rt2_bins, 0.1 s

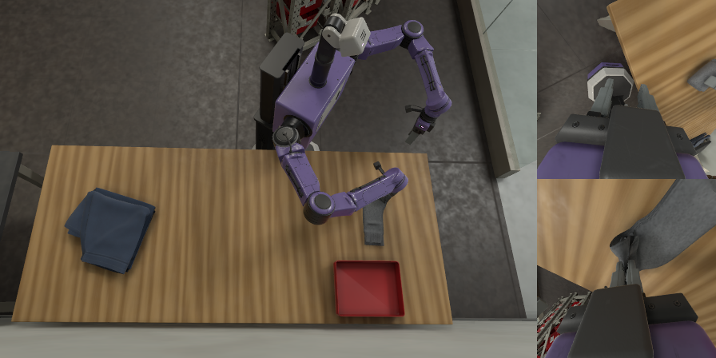R 494 -116 860, 5 19 -98, -31 -93 -19, 8. L 492 165 880, 0 -34 -94, -1 -94 34, 45. Base. Camera 269 -783 2274, -14 30 -94, 85 53 4

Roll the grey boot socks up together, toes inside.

0 127 125 129 140 124 132 242 128 128 128 128 128 128 132 128 128 128
